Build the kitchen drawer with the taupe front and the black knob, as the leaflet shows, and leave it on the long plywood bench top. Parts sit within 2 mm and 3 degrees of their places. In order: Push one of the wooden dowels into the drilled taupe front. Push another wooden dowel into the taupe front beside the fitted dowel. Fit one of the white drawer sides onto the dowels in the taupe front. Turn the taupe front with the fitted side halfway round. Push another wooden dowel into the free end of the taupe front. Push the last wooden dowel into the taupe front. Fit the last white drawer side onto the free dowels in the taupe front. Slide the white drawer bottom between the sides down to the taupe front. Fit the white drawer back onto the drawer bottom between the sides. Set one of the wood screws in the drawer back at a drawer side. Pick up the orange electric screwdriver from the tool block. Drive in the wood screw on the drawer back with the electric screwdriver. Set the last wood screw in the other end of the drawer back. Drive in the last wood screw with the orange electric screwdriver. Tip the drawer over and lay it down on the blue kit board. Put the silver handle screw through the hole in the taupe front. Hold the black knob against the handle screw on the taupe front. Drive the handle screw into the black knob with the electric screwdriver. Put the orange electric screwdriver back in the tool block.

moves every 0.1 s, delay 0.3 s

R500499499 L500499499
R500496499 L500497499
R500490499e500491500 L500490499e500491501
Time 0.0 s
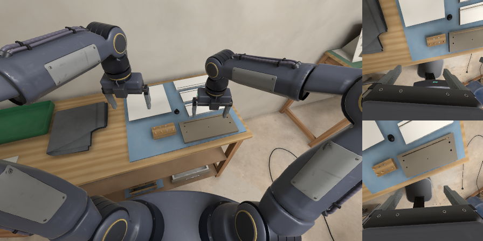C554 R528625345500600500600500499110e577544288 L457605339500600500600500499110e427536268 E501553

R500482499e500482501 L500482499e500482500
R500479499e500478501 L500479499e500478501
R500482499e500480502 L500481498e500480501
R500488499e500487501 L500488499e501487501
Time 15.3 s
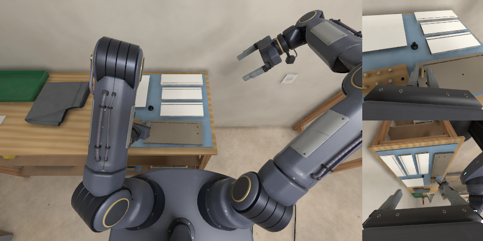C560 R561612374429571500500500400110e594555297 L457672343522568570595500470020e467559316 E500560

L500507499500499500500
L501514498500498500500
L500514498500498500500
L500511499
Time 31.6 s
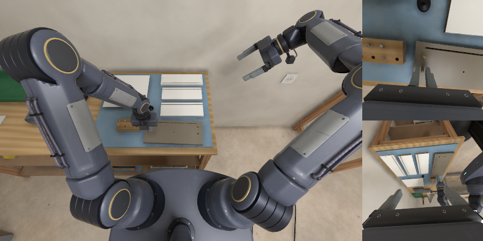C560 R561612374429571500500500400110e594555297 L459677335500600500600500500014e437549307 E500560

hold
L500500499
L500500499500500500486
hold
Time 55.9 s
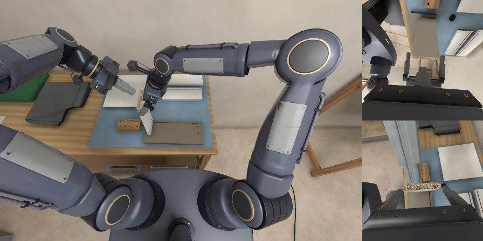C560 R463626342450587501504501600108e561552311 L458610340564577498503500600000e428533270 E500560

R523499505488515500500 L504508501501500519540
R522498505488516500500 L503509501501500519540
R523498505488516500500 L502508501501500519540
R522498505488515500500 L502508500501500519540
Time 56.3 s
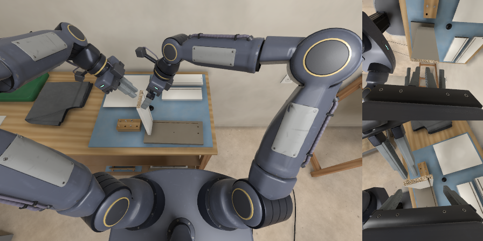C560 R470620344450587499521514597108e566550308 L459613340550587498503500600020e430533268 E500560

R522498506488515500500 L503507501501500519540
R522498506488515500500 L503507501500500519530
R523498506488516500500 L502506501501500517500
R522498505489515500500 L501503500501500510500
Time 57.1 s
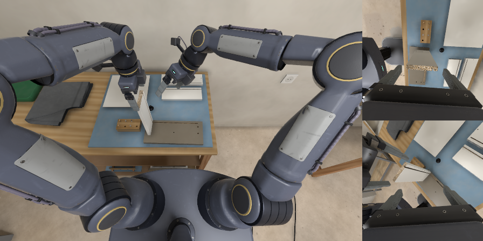C560 R488619350447585492560544567108e575549303 L460619342500600500503500600108e439531272 E500560

R522498506489516500500
R522497505488516500500
R521497505488515500500
R521498506488515500500
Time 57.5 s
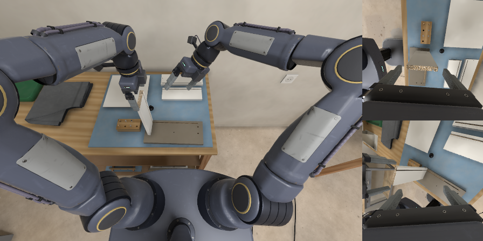C560 R498618353445583489573554542108e578548301 L460619342500600500503500600108e440531272 E500560

R522498506488515500500
R521497506489515501500
R521498506489516500500
R521498506488516500500
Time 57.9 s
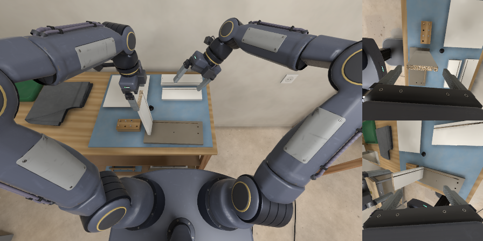C560 R507617356442581487580559514108e581548299 L460619342500600500503500600108e440531272 E500560

R521498506488515500500
R521498506488515500500
R521497506488515500500
R521497506489515500500
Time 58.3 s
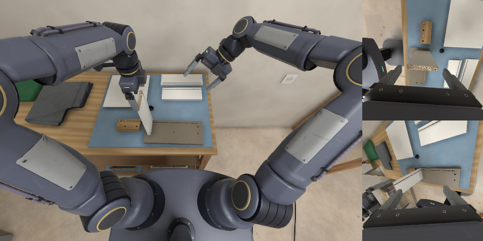C560 R516616359439578488579559485108e583548297 L460619342500600500503500600108e440531272 E500560

R521498506489515500500
R522498506488516500500
R521498506488516500500
R522498507488515500500
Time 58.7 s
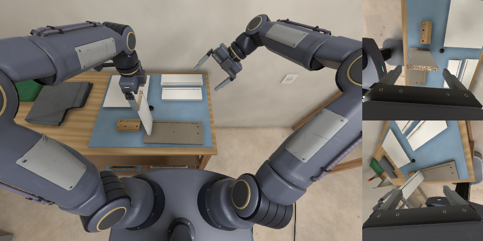C560 R525615362436576488572554457108e585549296 L460619342500600500503500600108e440531272 E500560

R521497507488515500500
R521498506489515500500e507505501
R521498506489516500500
R521498506488516500500
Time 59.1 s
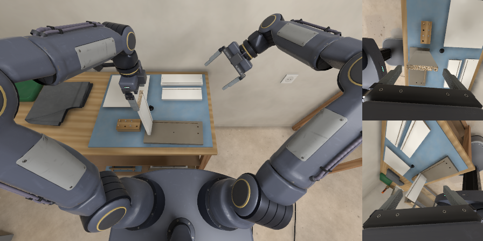C560 R535615365433574490559544433108e586550296 L460619342500600500503500600108e440531272 E500560

R521497507488515501500
R521497506489515501500
R521497507488516500500
R521498507488515500500
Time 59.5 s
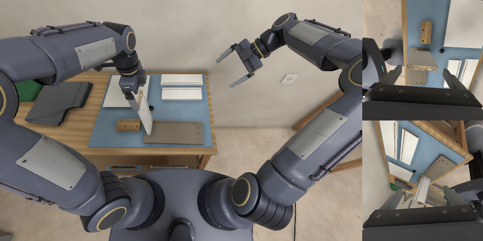C560 R544614368431572493541531414108e588551297 L460619342500600500503500600108e440531272 E500560

R521499506489515500500
R521498506489515500500
R519497506489514500500
R512498504493509500500
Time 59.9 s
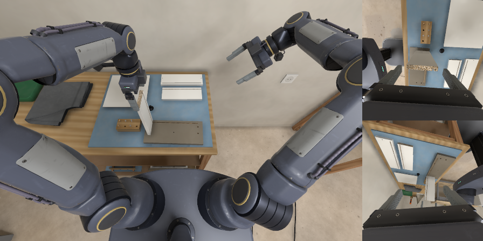C560 R554613372429571496520514403108e590553298 L460619342500600500503500600108e440531272 E500560

hold
hold
hold
hold
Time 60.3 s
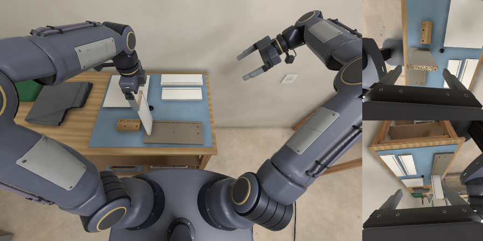C560 R561612375429570499501500400108e590554299 L460619342500600500503500600108e440531272 E500560

hold
R498499499 L498499499
hold
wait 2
L499508498
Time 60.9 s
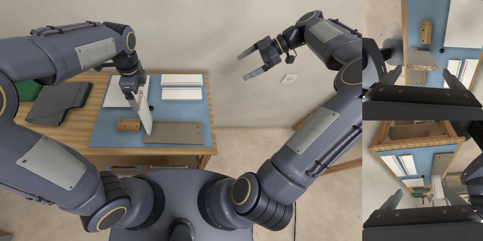C560 R561612375429570499501500400108e590554299 L460619342500600500503500600108e440531272 E500560

L499517498e508500505
L499522498
L500522498
L499524499
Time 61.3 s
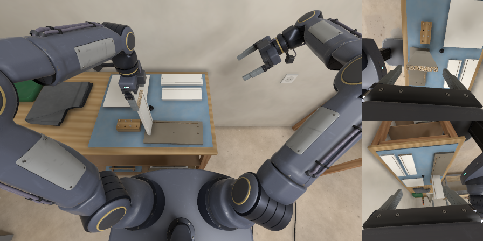C560 R561612375429570499501500400108e590554299 L460620342500600500503500600108e440531272 E500560

L499523499
L500514499
hold
hold
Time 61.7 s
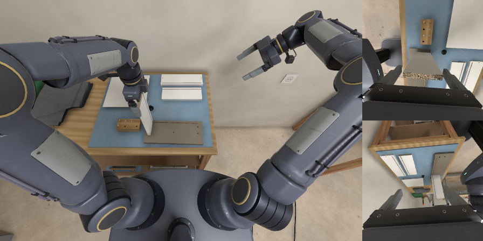C560 R561612375429570499501500400108e590554299 L460630342500600500503500600108e443532276 E500560

L499499499501500500460
L499499499501500500460
L499499499500500500460
hold
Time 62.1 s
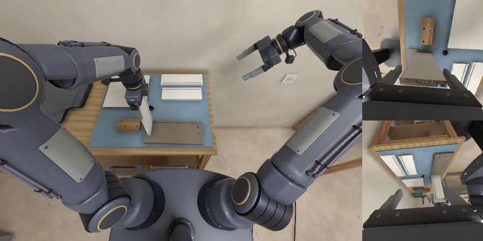C560 R561612375429570499501500400108e590554299 L460634341500600500503500600108e444532278 E500560

L499500499500500499460
L500500499500500499460
R499499498 L500500499500500500490
L500500499500500500490
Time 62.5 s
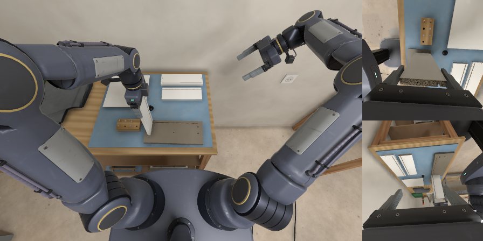C560 R561612375429570499501500400108e590554299 L459634342500600500503500600090e444532277 E500560

L499500499500500499490
hold
hold
hold
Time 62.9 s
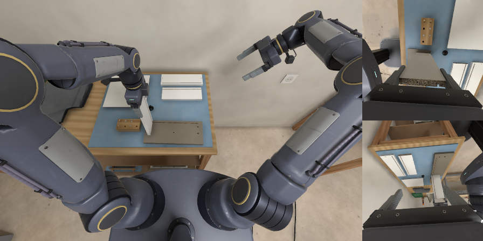C560 R561612374429570499501500400108e590554299 L460634342500600500503500600090e444532277 E500560

hold
L501499503500504500500
L503499507500508500500
L504499511500511499500
L506499514500514499500
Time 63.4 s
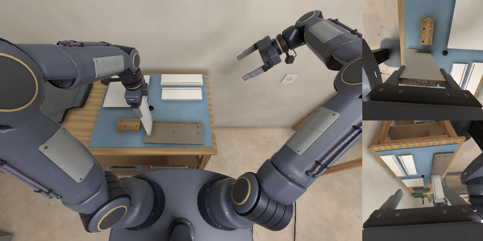C560 R561612374429570499501500400108e590554299 L459634342500600500503500600090e444532277 E500560

L508499517500517500500
L511499517500519499500
L512499516500519499500
L513499516500519499500
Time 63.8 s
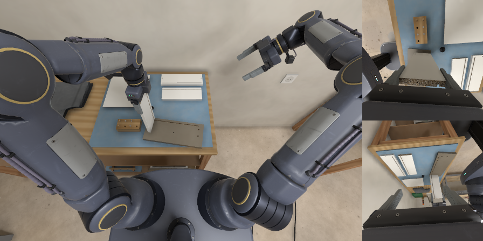C560 R561612374429570499501500400108e590554299 L461634347500600500519500598090e446534282 E500560

L514499516500519500500
L515499515500518500500
L516499514500518499500
L517499513500519499500
